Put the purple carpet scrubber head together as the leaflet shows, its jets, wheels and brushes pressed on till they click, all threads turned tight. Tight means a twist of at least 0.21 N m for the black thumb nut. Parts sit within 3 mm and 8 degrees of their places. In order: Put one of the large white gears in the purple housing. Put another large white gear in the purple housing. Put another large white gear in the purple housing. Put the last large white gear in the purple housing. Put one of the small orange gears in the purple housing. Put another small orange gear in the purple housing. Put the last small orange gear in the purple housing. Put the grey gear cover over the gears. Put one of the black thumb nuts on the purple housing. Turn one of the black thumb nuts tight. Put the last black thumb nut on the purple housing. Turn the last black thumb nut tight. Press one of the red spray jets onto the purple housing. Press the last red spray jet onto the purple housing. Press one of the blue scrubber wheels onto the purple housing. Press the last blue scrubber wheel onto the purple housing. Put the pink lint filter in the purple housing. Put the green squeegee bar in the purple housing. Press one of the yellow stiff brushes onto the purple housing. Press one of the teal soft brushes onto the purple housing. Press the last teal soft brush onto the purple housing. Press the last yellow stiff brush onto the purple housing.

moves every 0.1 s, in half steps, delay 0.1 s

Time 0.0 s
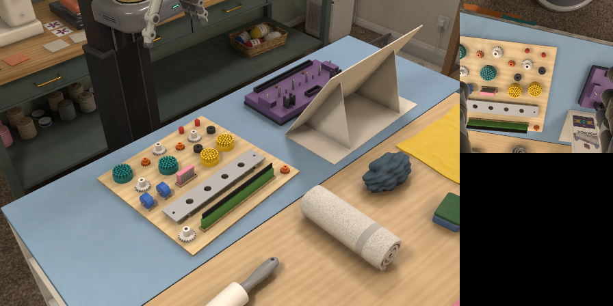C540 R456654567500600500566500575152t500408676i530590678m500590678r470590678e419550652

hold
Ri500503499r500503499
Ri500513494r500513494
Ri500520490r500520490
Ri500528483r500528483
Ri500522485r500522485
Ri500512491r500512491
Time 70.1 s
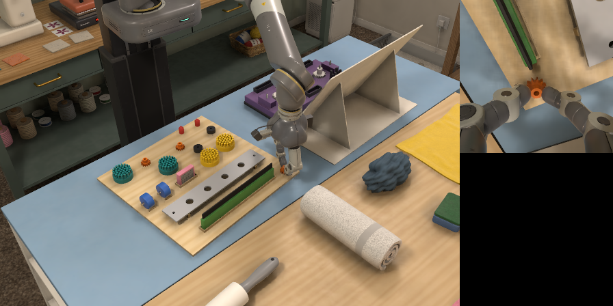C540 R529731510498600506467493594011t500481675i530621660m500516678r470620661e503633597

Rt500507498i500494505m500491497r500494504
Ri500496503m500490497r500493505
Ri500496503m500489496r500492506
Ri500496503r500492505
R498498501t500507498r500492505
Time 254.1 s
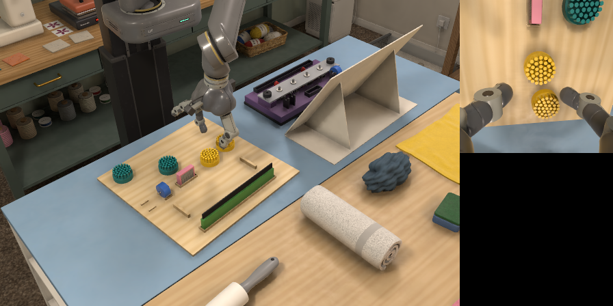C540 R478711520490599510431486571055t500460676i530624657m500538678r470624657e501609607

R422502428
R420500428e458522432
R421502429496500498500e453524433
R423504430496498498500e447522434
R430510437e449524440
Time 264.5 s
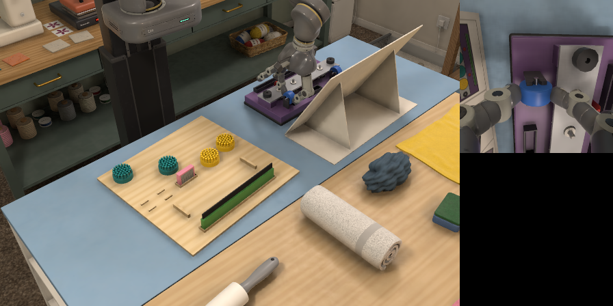C540 R538719580485598512438481576031t500471676i530608670m500525678r470594676e512609654

Rt500514495m500479492
Rt500499500m500499500
Rt500498500m500501500
Rt500498500m500503500
Rt500497500m500504500
Rt500493500i500505497m500508500r500509496
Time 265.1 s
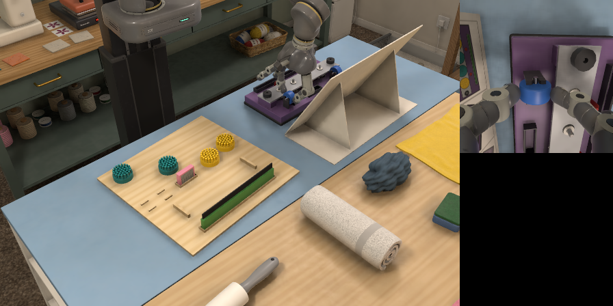C540 R538718580485598512438481576035t500469676i530608670m500527678r470594676e511609654

Rt500494500i500511492m500507500r500517491
Rr500517490
Ri500506495r500516489
Ri500505495m500501500r500515489
R500492500i500505496
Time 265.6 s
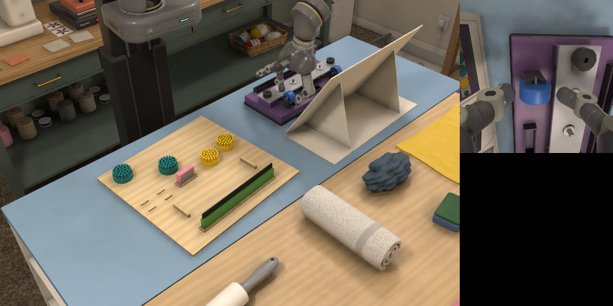C540 R538718580485598512438481576049t500463676i530616665m500535678r470615665e511609654

R500474500i500506495r500507494
R489462490t500505500i500509492m500495500
R471460473
R452470452502498499500t500505500m500495500
R433486438t500505500m500495500
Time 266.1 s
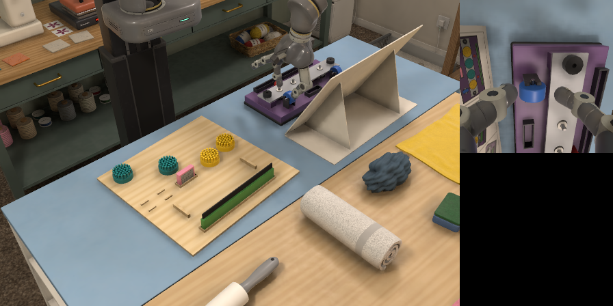C540 R534710576485598512438482576042t500466676i530624658m500531678r470624657e510605653

R425494429499498498500t500505500m500496500e499500461
R423498425498498497500t500503499i500499501m500494498r500500501e500504458
R424500427499496498500t500510497i500494505m500485495r500495504e499504449
R421500427499496498500t500502499i500500501m500496499r500500501e497504446
R421500427t500506499i500496504m500492498r500495504
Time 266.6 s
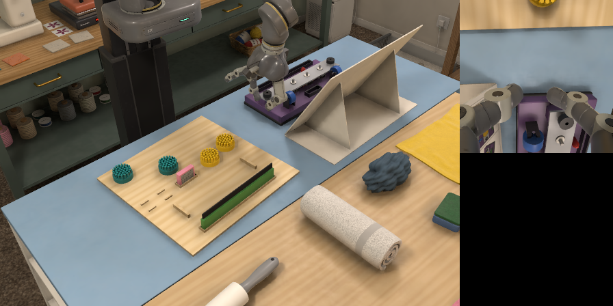C540 R514709556487598512435483574022t500474674i530622659m500519675r470622659e509604640

R422500428497498499500t500497502i500503497m500508503r500503498
R424500427496496498500
R424500427
R424500427499498498500i500503497
R424500427499498498500i500503497e481516432
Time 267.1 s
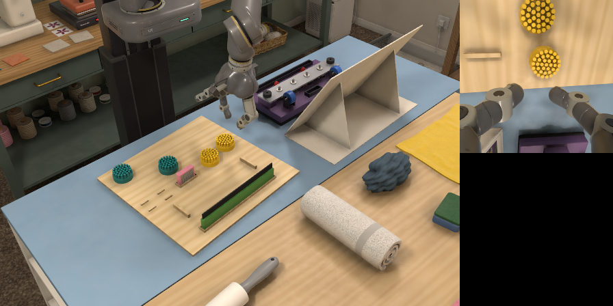C540 R493709535489599510433485572030t500473676i530620662m500526678r470625657e506605622

R424500427498496497500i500503497
R422500428i500503497
R422500428497498499500i500503497
R424502427497498499500i500503497
R431506435498498497500
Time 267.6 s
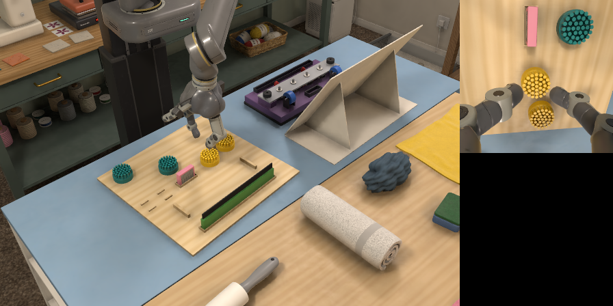C540 R472710515490599510430486571030t500472676i530617664m500526678r470625657e498609602

R440514445i500505496
R460524462
R485532483
R499528498i500505496e509522499
Ri500504496
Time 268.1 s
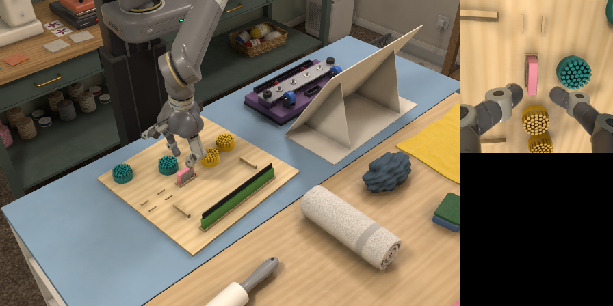C540 R461716504492599509430487570030t500472676i530621661m500526678r470625657e491614588

hold
hold
hold
R498518501i500501499
R498536501
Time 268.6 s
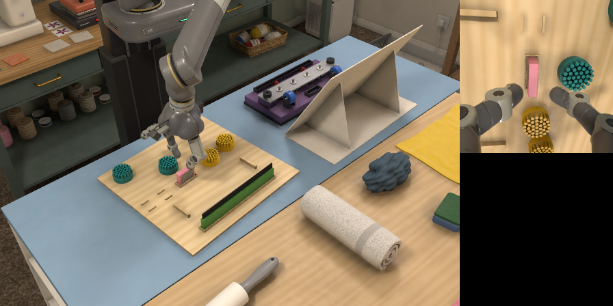C540 R461717504492599509430488570030t500472676i530624657m500526678r470625657e492616588

R498542501
R500538500
R500530500
R500520500
R500510500
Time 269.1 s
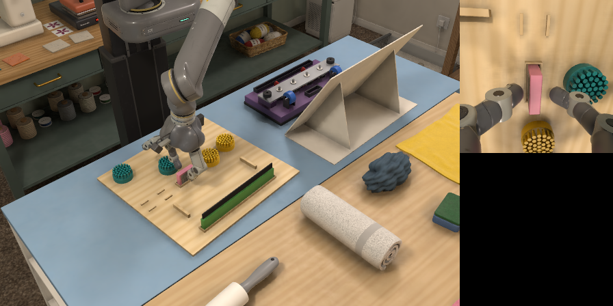C540 R460727504491599509430488570030t500472676i530625657m500526678r470625657e492621586

hold
hold
Rt500504500m500496500
Rt500505500m500495500
Rt500505500m500495500
Rt500505500m500495500
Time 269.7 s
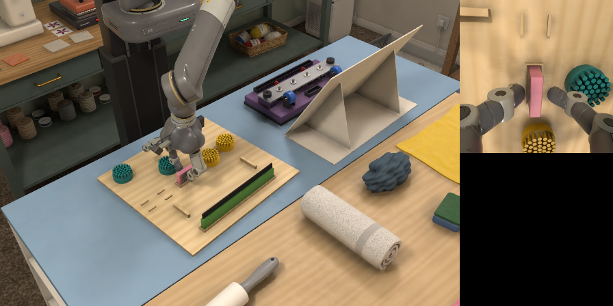C540 R461727504492599509430488570025t500475676i530625657m500523678r470625657e492622586

Rt500505500m500495500
Rt500505500m500495500
Rt500505500m500495500
Rt500505500m500495500
Rt500501499m500498499
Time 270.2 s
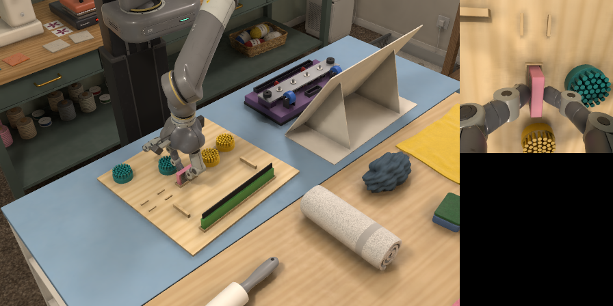C540 R461727504492599509430488570012t500482676i530625657m500517678r470625657e492622586

Rt500504498i500498502m500493497r500499501
Rt500507497i500494505m500488495r500495505
Rt500509496i500493506m500486494r500491508
Ri500492506r500491507
Rt500510497i500492506m500486495r500492506
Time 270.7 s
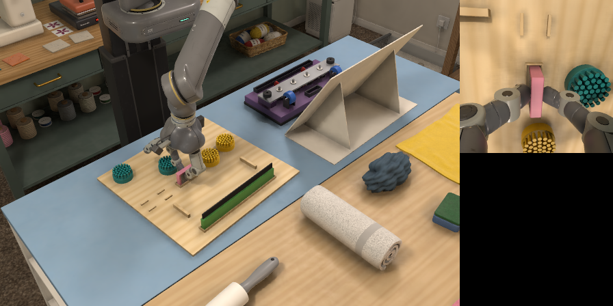C540 R461727504492599509430488570009t500482675i530619662m500515677r470618662e492622586

Rt500509497i500492506r500492506
Ri500492505r500492505
Ri500492505r500492505
R500498500i500492505
R500482500i500492505m500486494r500494503
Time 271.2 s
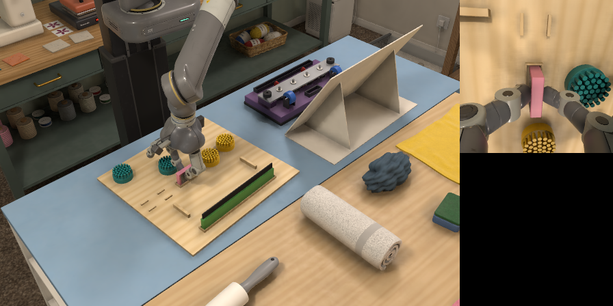C540 R461727504492599509430488570009t500483676i530607670m500515678r470606671e492622586

R501462502i500492504r500494503
R505438504498500501500i500493504r500494503
R512424511i500494503r500495503
R538434535
R563452560499500503500e537466571
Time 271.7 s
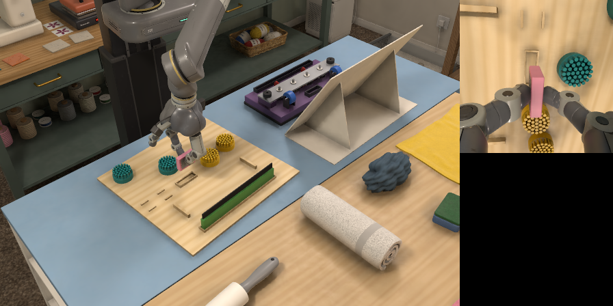C540 R463713506491599507430489570009t500483676i530596676m500515678r470598675e493614590

R578472572499502503500e545476583
R580484575499502503500
R579490573499502503500
R579492573
R582492574499502503500
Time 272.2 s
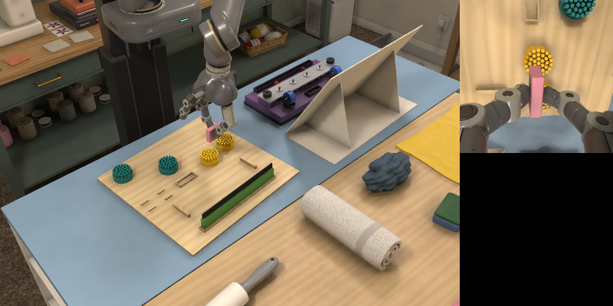C540 R484707526489599506431489572009t500483676i530595676m500515678r470597676e503606613

R582490574499502503500
R579490573499502503500e518494578
R580492575
R582492574499502503500
R580492572499502503500
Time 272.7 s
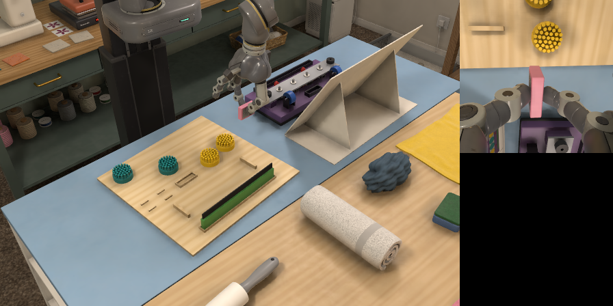C540 R506704548487599504433488573009t500483676i530595676m500515678r470597676e508603636

R580492572499502503500
R582492574e501500563
R580492575499502503500
R580492575
R579490573498502501500
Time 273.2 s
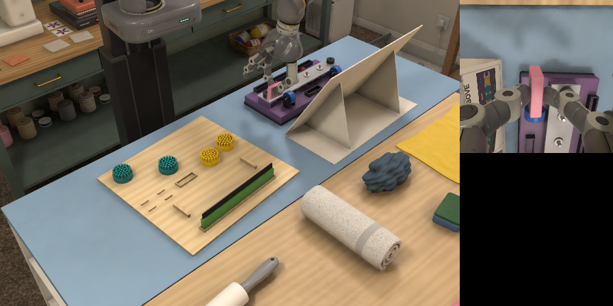C540 R528702569484599502435488575009t500483676i530595676m500515678r470597676e508602654

R579492573
R582492574499500503500
R580494572
R578506572500502500500e505518527
R573518568500502500500
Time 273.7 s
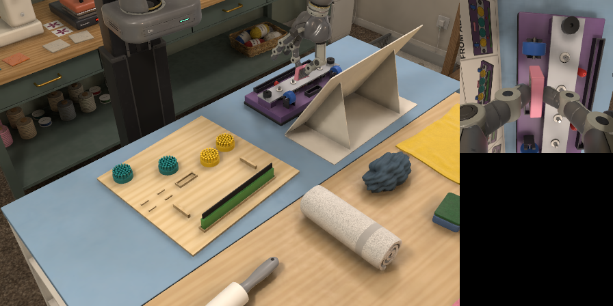C540 R550700589483598501436488576009t500483676i530595676m500515678r470597676e507602665

R551542548
R525562522500502500500
R508560505500502500500
R500542500
R497522499
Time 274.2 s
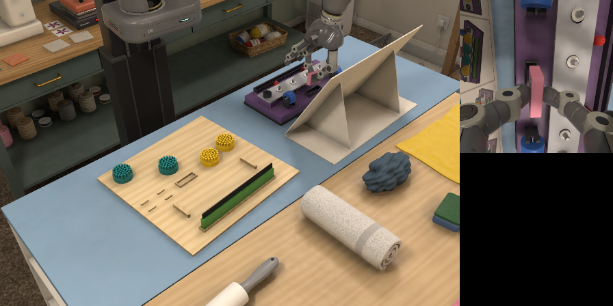C540 R560713598481598501437488577009t500483676i530595676m500515678r470597676e511611668

hold
hold
hold
R503504501
R503508501
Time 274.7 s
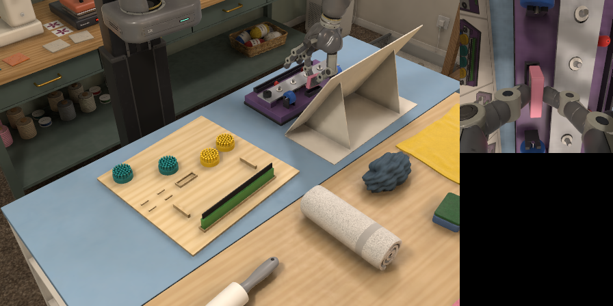C540 R559715598482598501437488577009t500483676i530595676m500515678r470597676e511613668

R500510500
R499510498
R500510500502500499500
R503508501503500498500
R500506500506500491500
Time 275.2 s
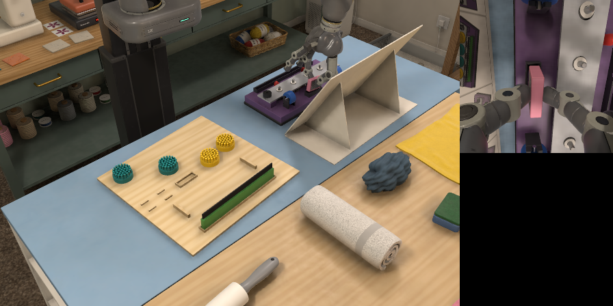C540 R560718598482598502437487577009t500483676i530595676m500515678r470597676e512614667

R495506496510500486500
R492508495510500486500
R495510496508500490500
R498510497506500494500
R499510498
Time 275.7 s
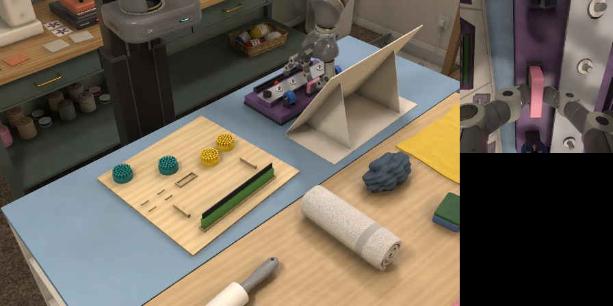C540 R559720598492599509436487576009t500483676i530595676m500515678r470597676e511611664

hold
hold
hold
Rt500505498m500493497
Rt500501500m500499500
Rt500498500m500501500
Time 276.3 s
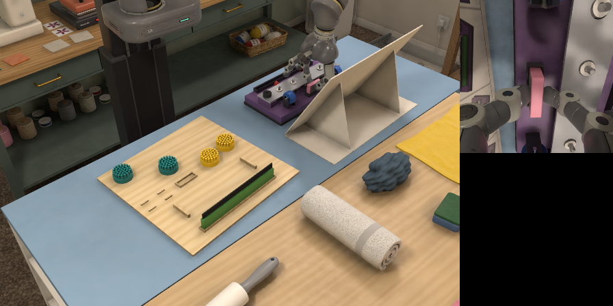C540 R559721598492599510436487575009t500483676i530595676m500515678r470597676e511612663

Rt500497500m500502500
Rt500496500m500503500
Rt500495500i500508496m500505500r500508496
Ri500517491m500504500r500515491
Rt500498500i500522486r500519487
